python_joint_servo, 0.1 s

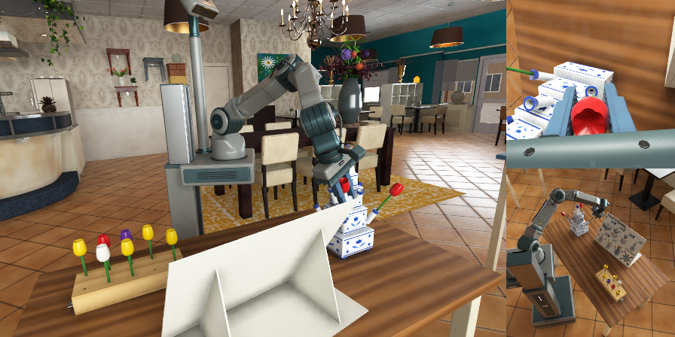R joints 38 61 -49 76 -110 -78 -46, 411 -522 230, 39 18 -90, -72 -55 -42, 28. Torso joints 587. Base. Camera 184 -1215 487, -2 97 -24, 100 1 -4
arm.servo_j([0.668, 1.062, -0.858, 1.321, -1.920, -1.359, -0.805])
arm.gripper.move(0.028)
torso.move(0.587)
base.move(0.000, 0.000, 0.000)

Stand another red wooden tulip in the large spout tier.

arm.servo_j([0.664, 1.063, -0.855, 1.329, -1.912, -1.350, -0.806])
arm.gripper.move(0.020)
